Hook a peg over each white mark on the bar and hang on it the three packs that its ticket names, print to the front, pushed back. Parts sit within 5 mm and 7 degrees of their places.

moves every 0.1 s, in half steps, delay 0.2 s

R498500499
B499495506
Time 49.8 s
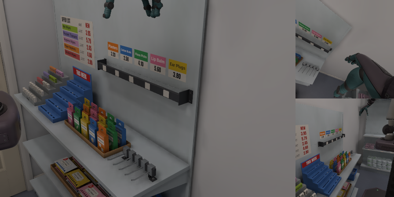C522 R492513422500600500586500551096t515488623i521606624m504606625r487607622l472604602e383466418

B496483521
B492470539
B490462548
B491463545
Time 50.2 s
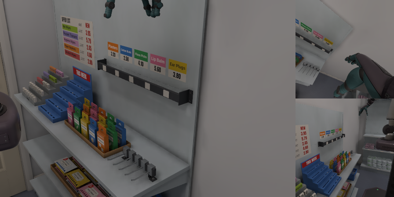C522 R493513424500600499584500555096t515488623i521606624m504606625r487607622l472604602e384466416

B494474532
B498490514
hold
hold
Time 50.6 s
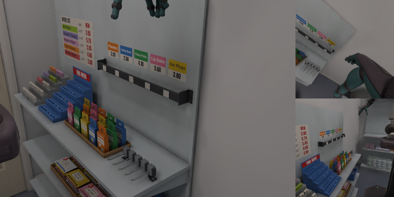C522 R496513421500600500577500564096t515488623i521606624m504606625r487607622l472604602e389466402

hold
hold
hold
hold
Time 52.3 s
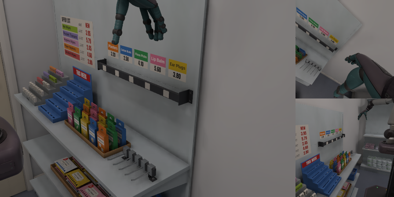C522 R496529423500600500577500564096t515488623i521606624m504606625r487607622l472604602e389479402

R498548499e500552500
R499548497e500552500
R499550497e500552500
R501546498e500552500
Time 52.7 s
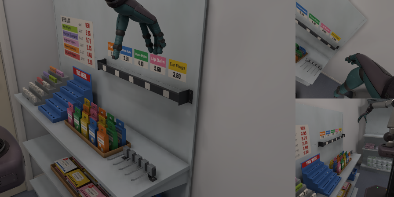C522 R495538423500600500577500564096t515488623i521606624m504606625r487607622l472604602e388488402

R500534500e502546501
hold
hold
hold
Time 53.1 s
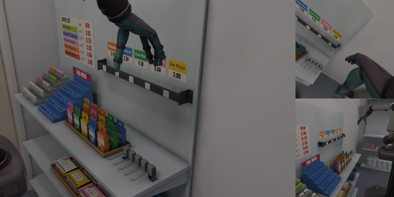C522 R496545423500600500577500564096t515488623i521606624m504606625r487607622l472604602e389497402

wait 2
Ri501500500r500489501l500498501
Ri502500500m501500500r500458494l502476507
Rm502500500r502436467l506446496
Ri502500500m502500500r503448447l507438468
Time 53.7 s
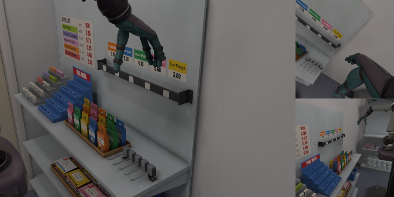C522 R496545423500600500577500564096t515488623i521606624m504606625r487605622l472604602e389498402

Rr502477454l504461454
Rr501496475l502488462
Rr500500493l500501483
Rr500500498
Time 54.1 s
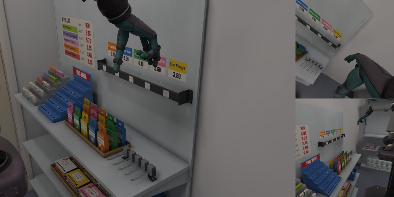C522 R496545423500600500577500564096t515488623i524605624m506606625r490540574l478538578e389498402

Rr500500498
Rl501500499
hold
Re500500509
hold
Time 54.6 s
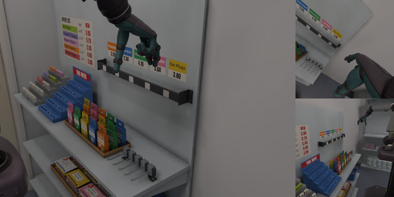C522 R496545423500600500577500564096t515488623i524605624m506606625r490540566l479539560e389498402

hold
hold
R486512517497500496500t500508501i500489501m500492500e480502503
R473528537496500491500t500512501i500485501m500488500
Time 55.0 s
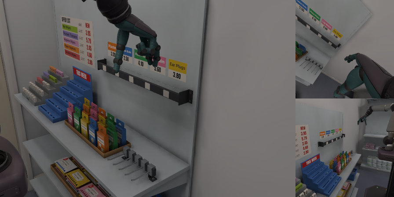C522 R496545423500600500577500564096t515488623i524605624m506606625r490540566l479539560e389498403

R453546561492500486500t500512501i500487500m500488500
R440558581489500483500t500512500i500489500m500488500
R435566590488500480500t500513500i500488500m500488500
R433570593488502480500t500513500i500487500m500488500
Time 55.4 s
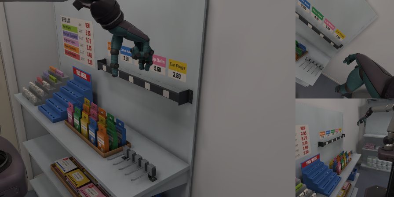C522 R491551430505600497577498564077t515500624i524590625m506594625r490540566l479539560e383499403

R433570593489502478500t500512500i500488500m500488500
R433570593489502478500t500511500i500488500m500488500
R435574592490502481500t500510500i500495500m500488500
R441578591492502482500t500508500i500495500m500495500
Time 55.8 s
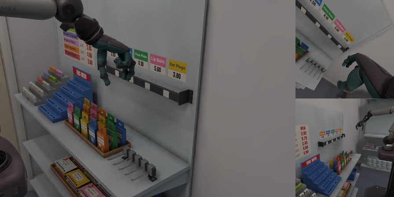C522 R480563446517598489577493563047t515515624i524575625m506579625r490540566l479539560e372501398

R451586589494500485500t500502500i500498500m500495500
R460590585496500486500t500503500
R472590576500500491500t500504499i500497499m500496499r500500499l500500499
R482586566504500493500t500502500i500499500m500499500r500501500
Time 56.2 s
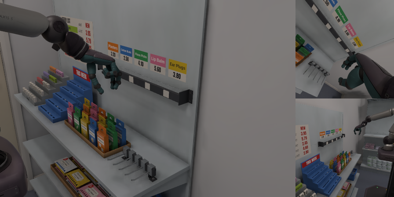C522 R471576462528595484577489563032t515523624i524569625m506570625r490540566l479539560e369502400

R492578552i500501500
R498572540504500500500i500501500
R503562531505498503500i500501500
R509550525508498502500e675496443
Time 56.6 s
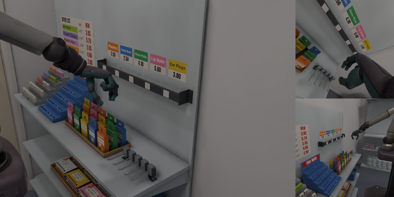C522 R468591472531594484577485563028t515525624i524568625m506568625r490541566l479539559e376500408

R513540521511498501500r500499500e683510434
R516538520511498501500e660520454
R517544519508498502500e631528481
R524560518510498503500l500500501e629538493
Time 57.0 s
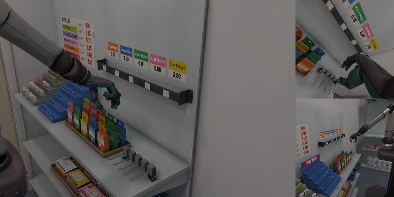C522 R469600477529595488577484562029t515525624i524569625m506569625r490540566l479539559e402499402

R533574518512498507500e635550499
R538582519514498508500e636560502
R540584519516496509500
R539586517516496509500
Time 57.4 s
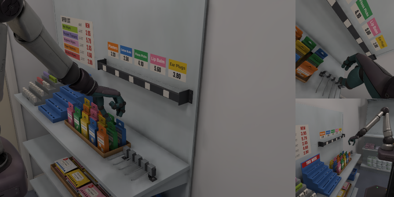C522 R474611481527596494576483562029t515525624i524569625m506569625r490540566l479539560e426505400

R538586514516496509500
R534588509518496508500
R530586503519496506500
R523574496520496504500
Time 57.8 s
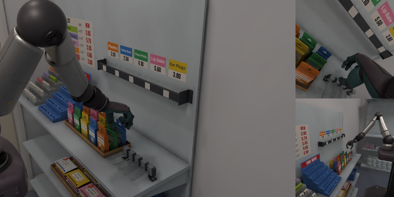C522 R481626484521598503576482562029t515525624i524569625m506569625r490540566l479539560e447517399

R513556493518496501500
R504532493512498500500
R500514496
hold
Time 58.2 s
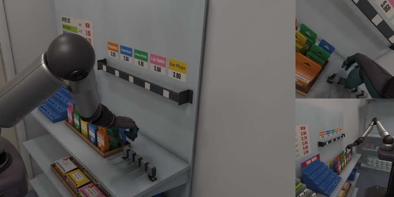C522 R484639484518597514575477562029t515525624i524569625m506569625r490540566l479539560e462534394

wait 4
R496498498
hold
hold
hold
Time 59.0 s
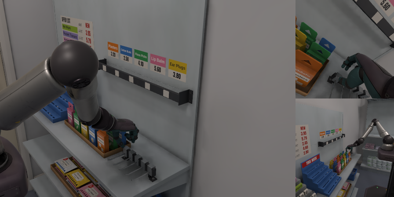C522 R484640484519597515575476562029t515525624i524569625m506569625r490540566l479539560e465537392

R498498499
Re509518484
Re521544466
Re530568450
Re530582446
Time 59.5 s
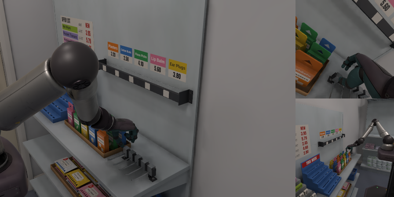C522 R484639484519597515575476562029t515525624i524569625m506569625r490540566l479539560e465538391

Re528590445
Re525598450
Re523604451
Re518608455
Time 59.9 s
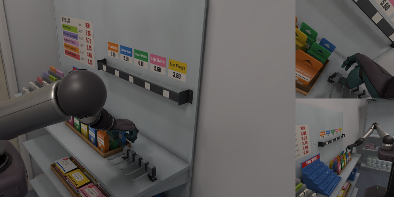C522 R484639484518597515575476562029t515525624i524569625m506569625r490540566l479539560e470550383

Re513612459
Re509616464
Re504604477
hold
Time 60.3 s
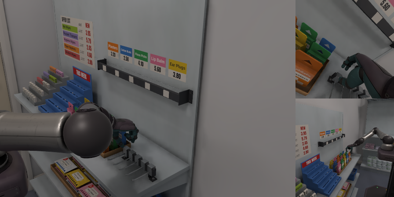C522 R484639484518597515575476562029t515525624i524569625m506569625r490540566l479539560e473568375

hold
hold
R498498499
hold
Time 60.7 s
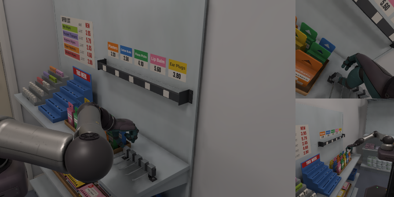C522 R484639484519597515575476562029t515525624i524569625m506569625r490540566l479539560e473581371

hold
R496514498
R496530498
R496538498
R498536499
R498524499
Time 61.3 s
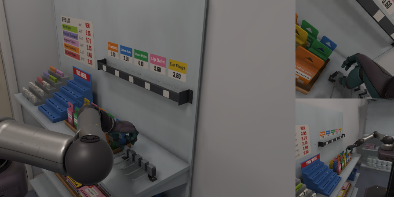C522 R484642484519597515575476562029t515525624i524569625m506569625r490540566l479539560e473583371

hold
hold
Rt500505500i500495500m500495500
hold
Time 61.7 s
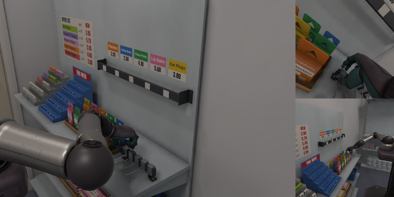C522 R484646484519597515575476562029t515525624i524569625m506569625r490540566l479539560e474586372

Rt500505500i500495500m500495500
Rt500504500i500495500m500495500
Rt500499500i500495500m500495500
Rt500499500i500495500m500494500
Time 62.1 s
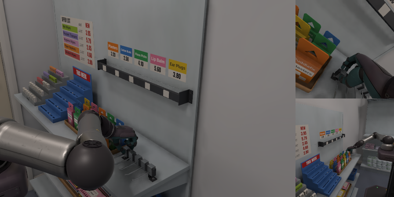C522 R484647484519597515575476562019t515529624i524564625m506563625r490540566l479539560e474586372

Rt500503499i500499500m500499499
Rt501509498i499499499m500498498r500501499l500500498
Rt501514496i499497498m500497497r500500497l501500497
Ri499495498m500495498
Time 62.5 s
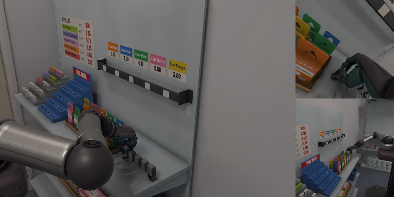C522 R484646484519597515575476562017t515529624i524561626m506561626r490540566l479539560e474586372

R498494499r500500497l501501497
R498478499m500494498r500500497
R498458499r500500497l500500498e497480496
R497438501r500500497l500500498
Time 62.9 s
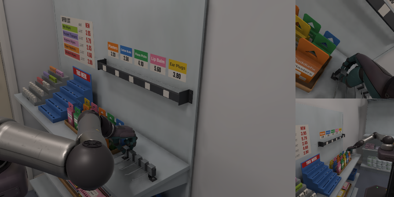C522 R484646484518597515575476562015t515531624i524561625m506561625r490540563l479540556e474586372

R496424503
R491406511r500501497l500501498
R483396523
R470394543
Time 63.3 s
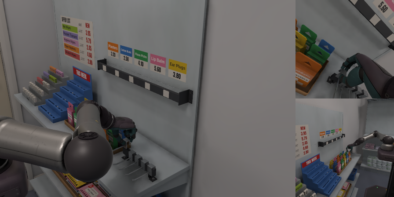C522 R484636484519597515575476561015t515531624i524561625m507561625r490540560l479540554e473581371

R461402563r500501498l500501498e516440575
R455414582499500502500e521450598
R451426594e519456615
R448434599r499501499e512458623
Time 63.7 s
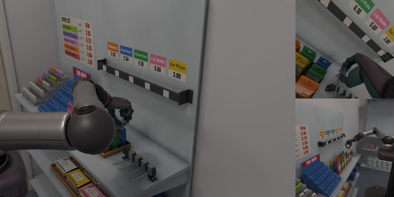C522 R479618492519597515575476562015t515531624i524561625m507561625r490541557l478541552e474568378

R445436600e505460624
R447436601e496462623
R447436601499500502500e488462621
R447436601e480466619
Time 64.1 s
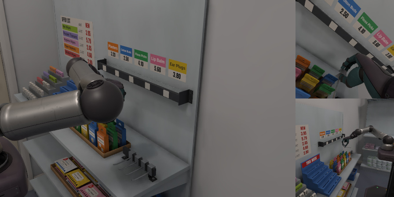C522 R471607509518597515575477562015t515531624i524561625m507561625r490542556l478542551e477561398

R447436601e475470616
R447436601e468470612
R447436601e460470610
R447436601500500500500e455474607
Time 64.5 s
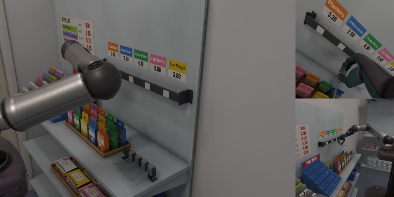C522 R462596527517598514576478562015t515531624i524561625m507561625r490542556l478542551e474555419

R448436599e448478606
R454438600499500502500e443484603
R462444602e439488599
R479456600e441498591
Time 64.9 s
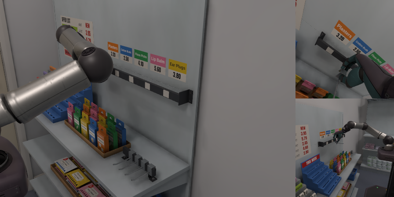C522 R453585545517598513576479562015t515531624i524561625m507561625r490542556l478542551e466550438

R496468594e447506580
R510480576
R514488558
R509494533
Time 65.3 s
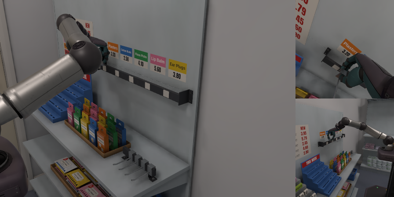C522 R449578563516598512576480562015t515531624i524561625m507561625r490542556l478542551e456549454

hold
hold
hold
hold
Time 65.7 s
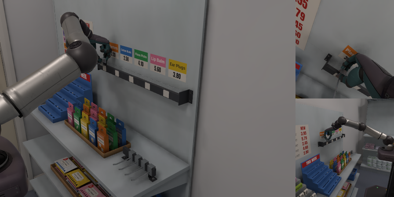C522 R451578569516598513576479562015t515531624i524561625m507561625r490542556l478542551e452550460

hold
hold
hold
hold
R501496494
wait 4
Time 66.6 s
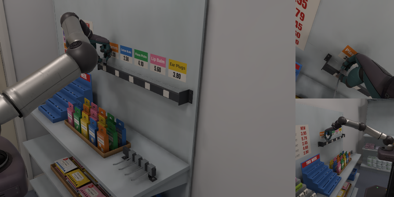C522 R451578569516598513576479562015t515531624i524561625m507561625r490542556l478542551e452550460

R506500501
R511502506501498498500
R515502510t501510498r500501500
R516504509
R509508505501500498500
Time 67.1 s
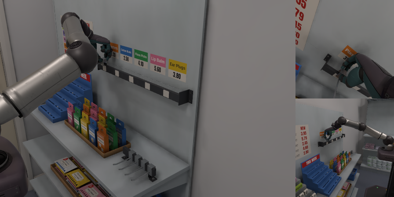C522 R452578569516598513575479562015t515531624i524561625m507561625r490542556l478542551e452550460

R503512499
R499518497
R500524496e509516500
R500528496
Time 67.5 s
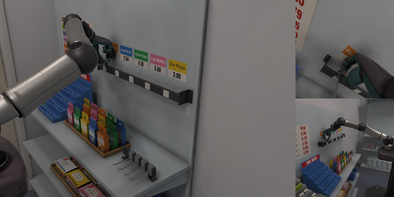C522 R454579571517598514575478563015t515530625i524560625m506560625r490543556l478542551e452551461

R500526496501500498500t501509497i500497499m499496498
R498518495506500494500t500503500i500499500m500499500
R497508494511500488500t500499500i500501500m500501500
R497502494512500486500t500497500i500503500m500503500
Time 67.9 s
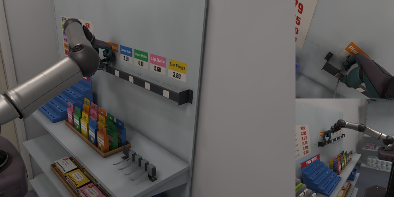C522 R454584571518598514575478562015t515530624i524560625m506560625r490543556l478542551e453553460

R494498494512500486500t500496500i500504500m500504500
hold
R497500496505500496500
Rt500498500
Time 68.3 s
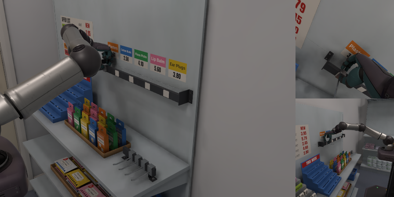C522 R453585570524595520573469561020t515528625i524563625m506563625r490543556l478542551e455552459

hold
Rt500498500
Rt500497500
R498490495
R497470489e499494497
R494460469499500502500t500496501i500503500m500504500r500499504l500500502
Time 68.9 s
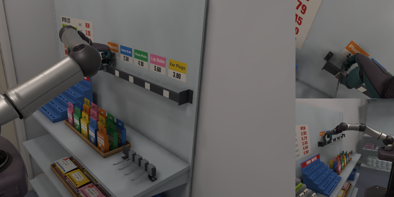C522 R453585570526594521572466560023t515527624i524565625m506565626r490543556l478542551e455552458

R490468435494500506500t500499500l500499503
R487482404492500510500r500497504
R487498379491500511500t500502500r500499505l501498505e545482418
R498516371491500511500t500501500i500501500r500499505l501499503e551494407
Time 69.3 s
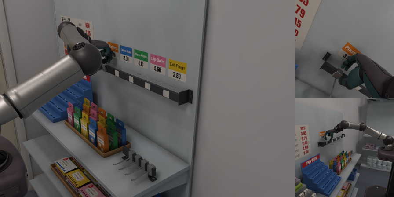C522 R452581566525595520573468561029t515523625i524567625m506568626r490542559l478541553e456550455

R518540375r500500504l500500503e554508402
R539560384l500500502e554520397
R549572390498502504500r500500502e552530396
R553578395e547534394
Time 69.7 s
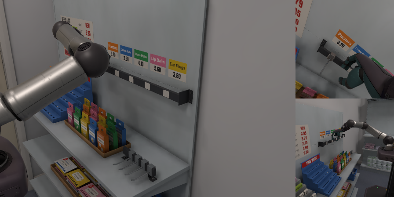C522 R452583545520597516574474562029t515524625i524569625m506569626r490540564l478540557e465548440

R555578396l501500501e541538392
R557580397e534540389
R556580398l500499501e527540385
R556580398e520546385
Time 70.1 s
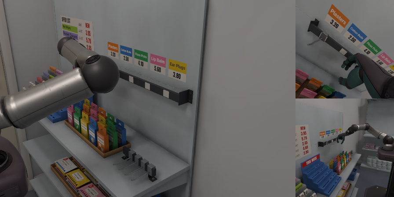C522 R461596527518597516575476561029t515525625i524569625m506569626r490540566l478540559e473553421

R556578398e512546383
R556578398e504548381
R554578397l501500500e495548381
R554580397e486550380
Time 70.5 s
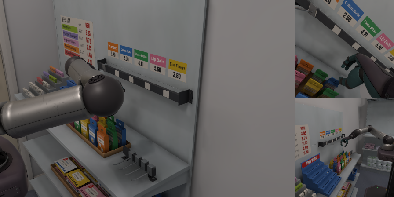C522 R471610510518597516575476561029t515525625i524569625m506569626r490540566l478539560e477561401

R556580398e478550383
R554580402e471550386
R551578407e466546392
R543570421e467544411
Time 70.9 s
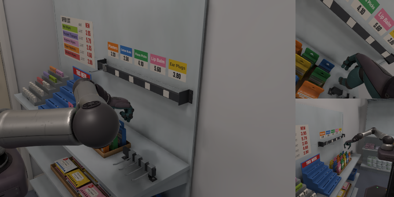C522 R481624492518597516575476561029t515525625i524569625m506569626r490540566l479539560e475569380

R535560441
R521540466
R511522483
hold
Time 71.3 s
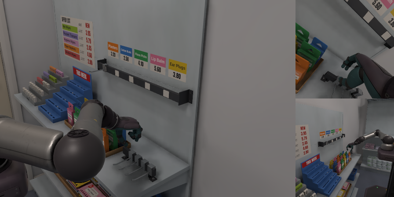C522 R489636478518597516575476561029t515525625i524569625m506569626r490540566l479539560e470577364

hold
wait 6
R496500503
hold
hold
